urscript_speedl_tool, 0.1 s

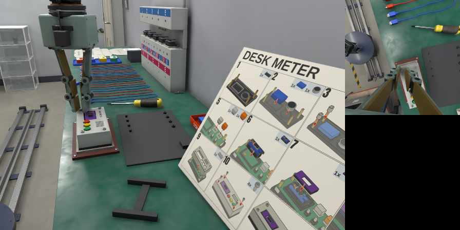R -263 267 696, 0 100 0, 100 0 -8, 18. Base. Camera 346, 1 40 92, 100 -1 0

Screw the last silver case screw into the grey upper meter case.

speedl(in_tool([-0.002, 0.003, 0.000, 0.00, 0.00, 0.00]), a=5)
rq_move(228)
set_base([0.000, 0.000, 0.00])
